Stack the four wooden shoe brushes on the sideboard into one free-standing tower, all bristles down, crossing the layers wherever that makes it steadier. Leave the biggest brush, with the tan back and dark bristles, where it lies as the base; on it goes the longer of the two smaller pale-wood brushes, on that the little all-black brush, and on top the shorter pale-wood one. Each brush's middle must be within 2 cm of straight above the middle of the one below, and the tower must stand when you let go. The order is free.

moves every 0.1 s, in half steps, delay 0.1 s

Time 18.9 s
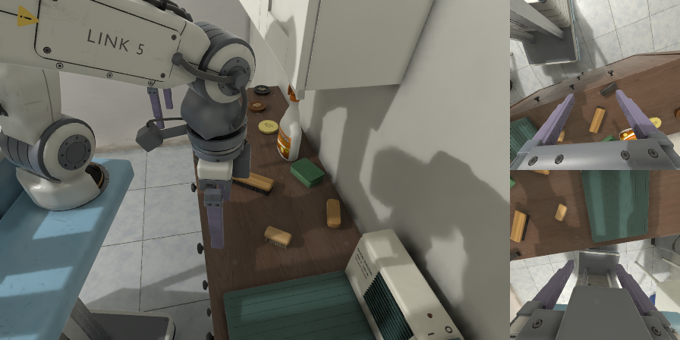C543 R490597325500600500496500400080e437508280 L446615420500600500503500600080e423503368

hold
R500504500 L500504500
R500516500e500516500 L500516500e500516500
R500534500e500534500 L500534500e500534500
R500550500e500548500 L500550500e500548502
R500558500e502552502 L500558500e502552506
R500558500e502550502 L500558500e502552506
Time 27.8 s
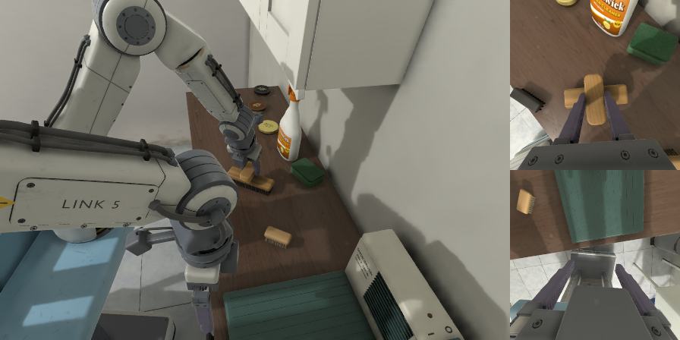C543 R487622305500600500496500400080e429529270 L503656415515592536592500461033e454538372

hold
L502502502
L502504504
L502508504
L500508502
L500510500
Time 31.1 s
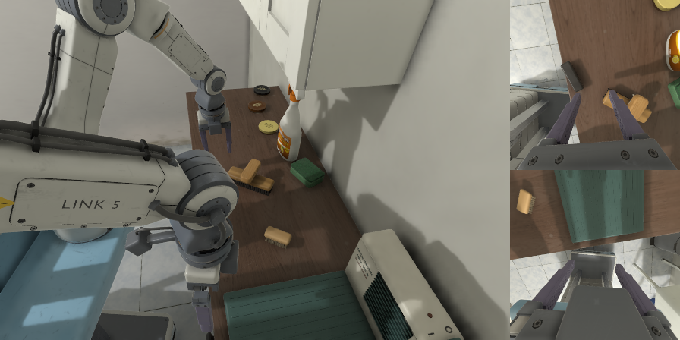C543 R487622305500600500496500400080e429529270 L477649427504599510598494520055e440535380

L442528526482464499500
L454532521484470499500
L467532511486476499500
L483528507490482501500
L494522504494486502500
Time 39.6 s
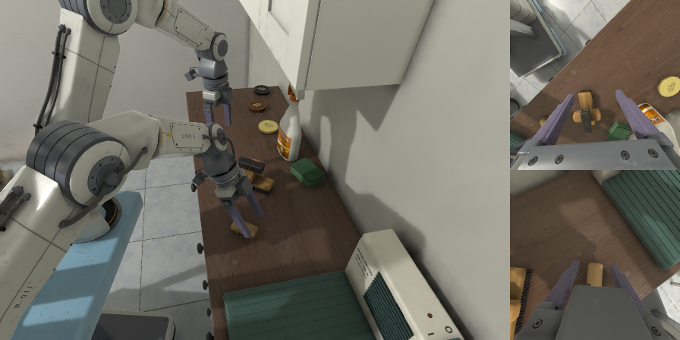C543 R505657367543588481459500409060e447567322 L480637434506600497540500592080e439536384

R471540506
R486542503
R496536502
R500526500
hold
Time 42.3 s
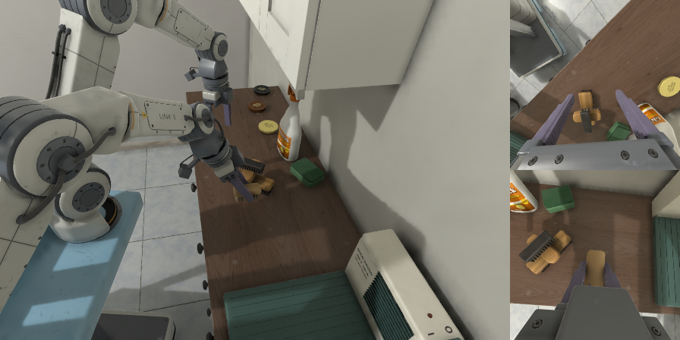C543 R502641382545588512525500403031e442554315 L480637434506600497540500592080e439536384

R503486562500456500500
R503488562502454500500
R503492562502454500500
R503494562502456500500
R503496564500456500500
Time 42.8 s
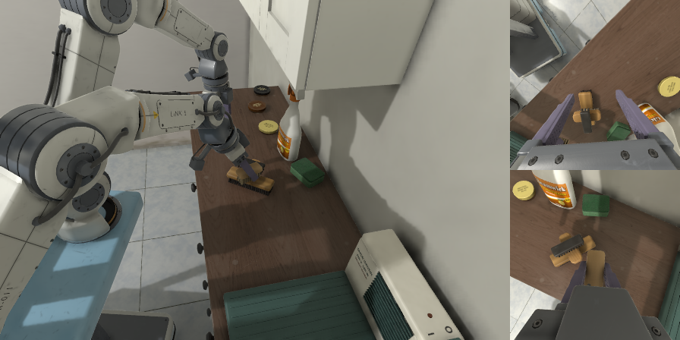C543 R503638396538588527557500418031e445558317 L480637434506600497540500592080e439536384

R501498564500456498500
R501500562500454498500
R501504558500456500500
R502508552500460500500
R501514542502466500500
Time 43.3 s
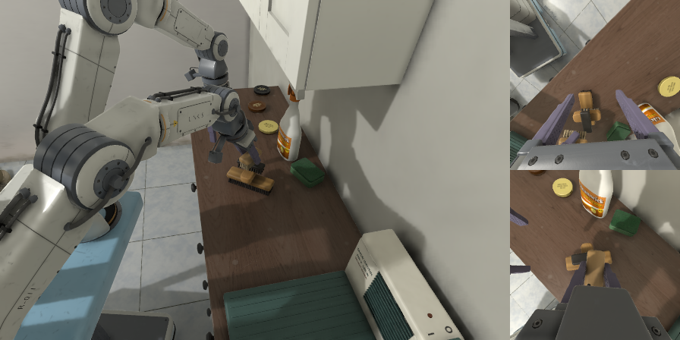C543 R503638410527588538581500442031e449569323 L480637434507600497540500592080e439536384

R500518530502472500500
R499518516502480500500
R499516508500486500500
hold
hold
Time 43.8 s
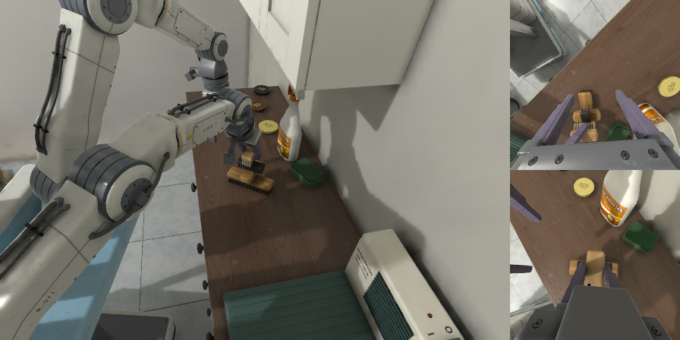C543 R503641416519588543591500460031e453579326 L480637434506600497540500592080e439536384

hold
hold
R498502500
R496506500
R496510502
R498510502
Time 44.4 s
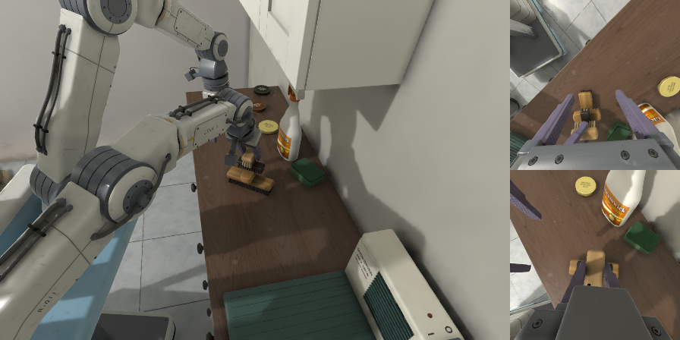C543 R503642416518588543592500461031e453580326 L480637434506600497540500592080e439536384

R500512500
R500512500
R500500500
hold
hold
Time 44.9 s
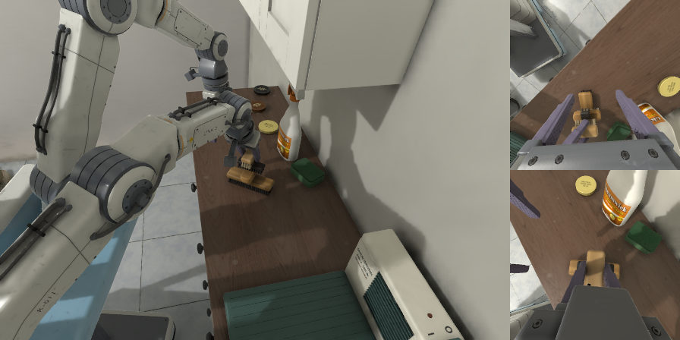C543 R503643416519588544592500461031e453580326 L480637434507600497540500592080e439536384

hold
hold
hold
R500500498500500500540
R500500498500500500540
R500498500500500500531
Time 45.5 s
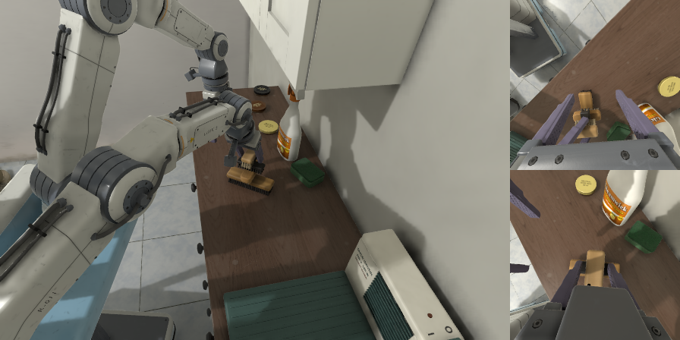C543 R503643416518588543592500461064e453580326 L480637434506600497540500592080e439536384

hold
R498498500
R498488500
R498472500
R494444496
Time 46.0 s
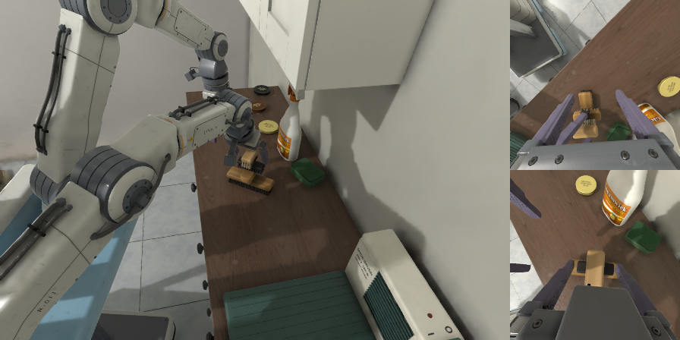C543 R503642416518588543592500461080e453580326 L480637434506600497540500592080e439536384

R487420489
R470410476
R453414462
R445428456
R449446458
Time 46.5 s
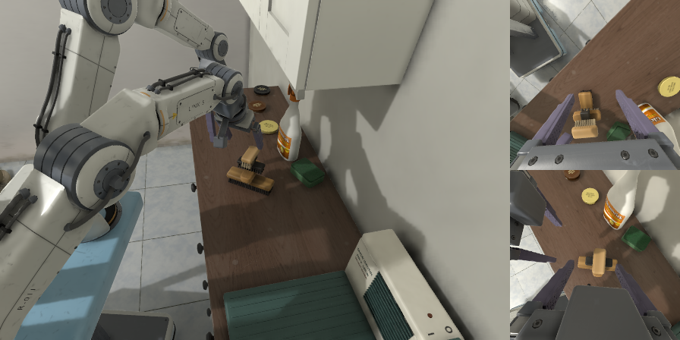C543 R497625412518588544592500461080e449567322 L480637434506600497540500592080e439536384

R462466467
R474478478
R485488487
hold
hold
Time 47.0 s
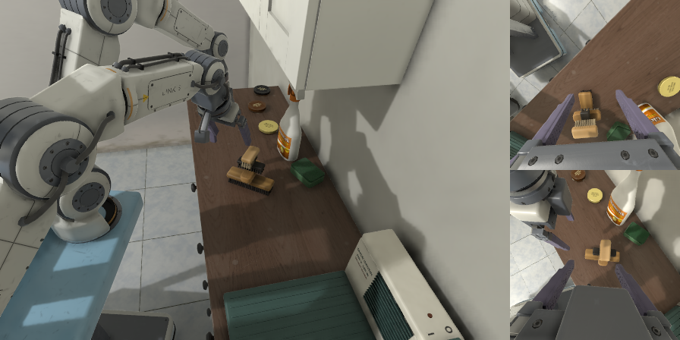C543 R490618406519588543592500461080e443554314 L480637434506600497540500592080e439536384

hold
hold
hold
hold
hold
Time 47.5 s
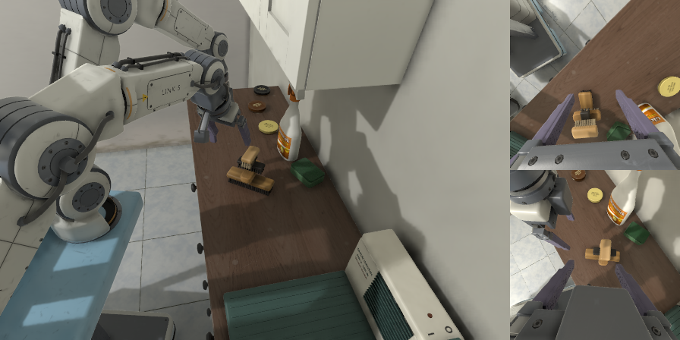C543 R490618406518588543592500461080e443554314 L480637434506600497540500592080e439536384

hold
hold
hold
hold
hold
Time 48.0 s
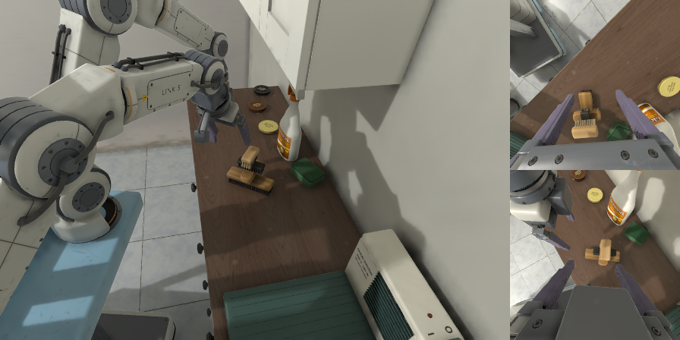C543 R490618406518588543592500461080e443554314 L480637434506600497540500592080e439536384

done
